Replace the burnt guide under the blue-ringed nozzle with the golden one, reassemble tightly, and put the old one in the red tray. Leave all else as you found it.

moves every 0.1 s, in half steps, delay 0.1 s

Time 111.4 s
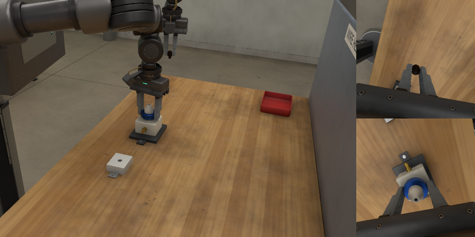C528 R485627493500600500418500558049e475532438 L500597555500600500599500488017e470505605

R500500500500510500490
hold
hold
hold
hold
R500500500500502500518 L520506497501510494500
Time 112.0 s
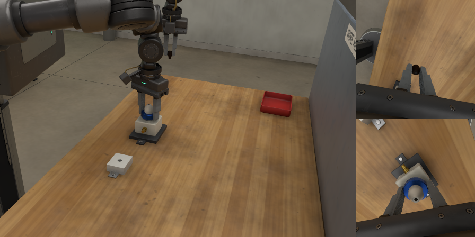C528 R485627493500600500423500563048e476533438 L500597555500600500599500488017e470505605

R500496500 L545512497500522487500
R500478500 L575520494500534480500
R502454499 L598524492501544474500e526536491
R499428496 L613530491505552469500
R496414488e481434481 L620532491507556465500
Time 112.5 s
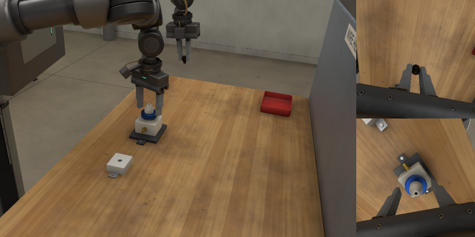C528 R485619493500600500423500564066e474527437 L519602554516599499590485458017e475511602

R487422460e473422460 L623530489510556463500e529542481
R478444427e472434431 L625528487514556462500e530554483
R470470403e475460409 L623528489519554461500e531564485
R469484394 L625530487521554462500e529560481
R470488395 L625530487523552463500e526558478
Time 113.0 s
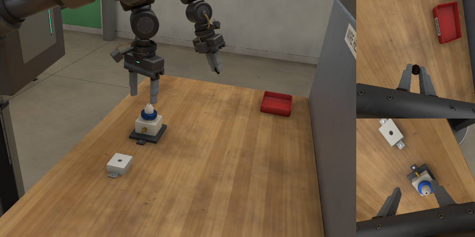C528 R480606475500600500423500564066e468514419 L550610551544590497552471420017e483524597

R470488395 L624528490527550463500e525562474
R469490401 L623528491529548461500
R471490407 L622526490531548462500e523564463
R477492425 L613524488533542463500e520570463
R482494446 L603522491529536466500e517572465
